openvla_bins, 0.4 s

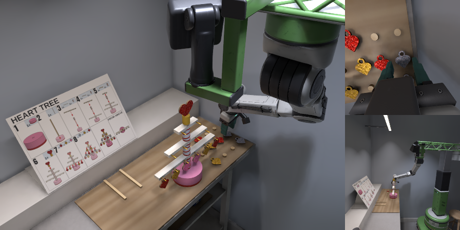R 256 64 1454, -1 69 72, 69 -52 51, 49. Base. Camera 962, -4 -81 -58

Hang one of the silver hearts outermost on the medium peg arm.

128 131 131 129 128 128 132 128 128 128
